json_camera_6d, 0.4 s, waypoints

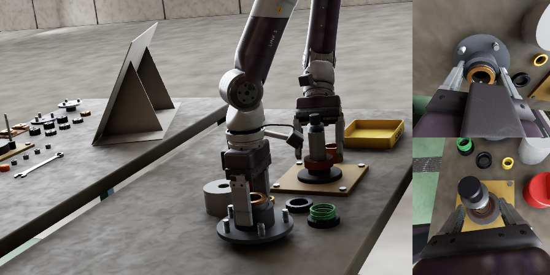R 242 31 1480, -6 92 -38, -96 5 28, 78. L 85 131 1243, 12 96 27, 44 -29 85, 74. Base. Camera 520, -12 -96 -27
{"right": {"position": [0.242, 0.031, 1.480], "rotation": [-0.281, -0.385, -0.879, -0.958, 0.051, 0.283], "gripper": 0.078}, "left": {"position": [0.085, 0.131, 1.243], "rotation": [-0.889, -0.023, 0.458, 0.444, -0.294, 0.847], "gripper": 0.074}, "base": [0.000, 0.000, 0.000]}

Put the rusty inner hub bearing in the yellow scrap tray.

{"right": {"position": [0.241, 0.040, 1.474], "rotation": [-0.281, -0.388, -0.878, -0.957, 0.047, 0.286], "gripper": 0.078}, "left": {"position": [0.085, 0.125, 1.241], "rotation": [-0.889, -0.025, 0.457, 0.443, -0.294, 0.847], "gripper": 0.063}, "base": [0.000, 0.000, 0.000]}
